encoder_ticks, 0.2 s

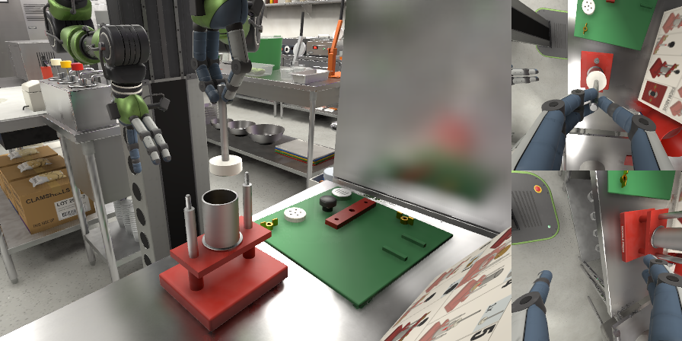R joints 1 -44 137 0 -108 0, 224 -227 1037, 43 -1 -90, 90 -3 43, 126, tips 0 -75 146, 12 74 147, -12 74 147. L joints -53 33 89 -32 -95 -136, 481 -212 1215, -1 1 -100, 100 3 -1, 0, tips 0 10 145, 12 -8 147, -12 -7 147. Torso joints 845. Camera 897 -526 1307, -68 62 -39, 67 74 -1
2063,1550,3603,2048,824,2053,126,0,-75,146,12,74,147,-12,74,147,1448,2420,3059,1688,966,498,0,0,10,145,12,-8,147,-12,-7,147,845

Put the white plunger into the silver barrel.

2058,1550,3603,2049,824,2058,126,0,-75,146,12,74,147,-12,74,147,1437,2420,3017,1684,1001,537,0,0,5,143,12,-4,145,-12,-3,145,845
